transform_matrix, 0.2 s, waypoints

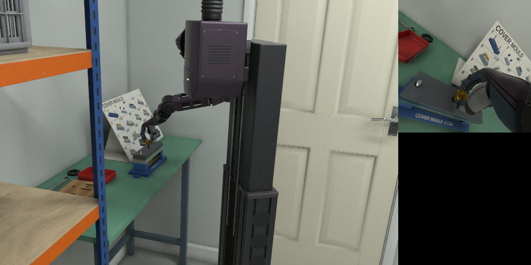R 187 -459 126, 0 0 -100, 71 -70 0, 21, tips 13 22 104, 20 55 105, 5 56 104, -9 36 47, -18 35 43. Base. Camera 365 1139 663, -24 -93 -30, -97 24 4
matrix: 0.701 0.713 0.003 0.187 0.713 -0.701 -0.002 -0.459 0.001 0.004 -1.000 0.126; gripper: 0.021; thumb: 0.013 0.022 0.104; index: 0.020 0.055 0.105; middle: 0.005 0.056 0.104; ring: -0.009 0.036 0.047; little: -0.018 0.035 0.043
base: 0.000 0.000 0.000

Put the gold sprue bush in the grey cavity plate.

matrix: 0.701 0.713 0.001 0.187 0.713 -0.701 -0.007 -0.459 -0.005 0.006 -1.000 0.123; gripper: 0.006; thumb: 0.015 0.041 0.098; index: 0.019 0.046 0.102; middle: 0.005 0.048 0.102; little: -0.018 0.034 0.043
